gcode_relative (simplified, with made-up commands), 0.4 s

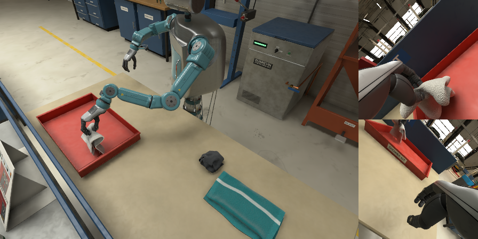R 402 -226 952, 0 0 -100, 90 43 0, 35, tips 15 22 124, 21 72 126, 4 72 125. L 665 366 967, 18 9 -98, -86 -47 -20, 11, tips 10 -35 123, 21 -59 124, 4 -63 126. Base. Camera 467 1161 1675, -22 -71 -67, -96 29 1

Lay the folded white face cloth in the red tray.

T1 G91 G1 X0.0 Y0.0 Z0.0 A0.0 B0.0 C0.0 S35.6
T2 G91 G1 X-38.2 Y-20.5 Z-42.5 A0.4 B-1.1 C0.0 S0.0
T2 M100 (index) -0.3 1.2 -0.2
